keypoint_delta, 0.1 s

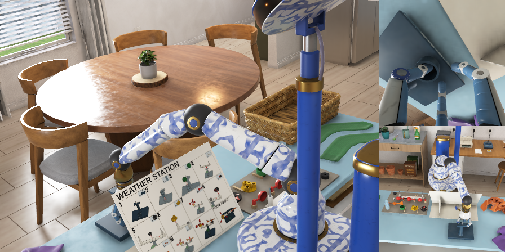R -301 1009 1360, 0 100 0, -40 0 -92, 44, tips 0 -30 146, 26 15 147, -26 15 147. Base. Camera 1048, -4 43 90, 100 10 0

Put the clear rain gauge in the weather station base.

R503501499500501500500501500t500500501i500500500m500500500 B500500500
